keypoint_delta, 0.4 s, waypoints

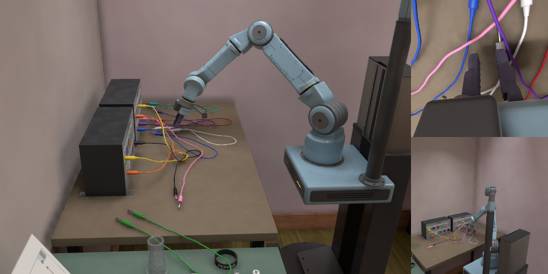R -112 702 1609, -41 91 -11, -25 0 97, 20. Base. Camera 748, 1 43 90, 100 -1 0

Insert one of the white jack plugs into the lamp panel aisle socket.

R489520512500500500500500500 B500500500
